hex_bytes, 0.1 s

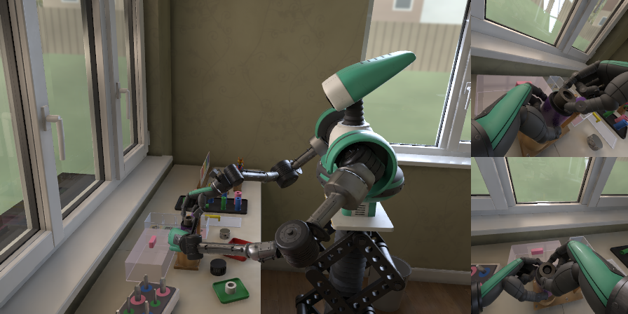R -139 629 1173, -30 84 -46, -85 -1 53, 16, tips 15 25 124, 15 68 125, 6 44 72, -10 40 64, -21 40 58. L -142 690 1166, 27 46 84, 95 0 -31, 35, tips 15 -13 124, 15 -80 125, 6 -45 63, -10 -42 57, -22 -42 51. Base. Camera 1563, 1 32 95, 100 -4 0

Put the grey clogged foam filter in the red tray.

800800800800800800FE6800800800800800800800800800800800800800800800800800800800800800CAF800800800800800800800800800800800800800800800800800800
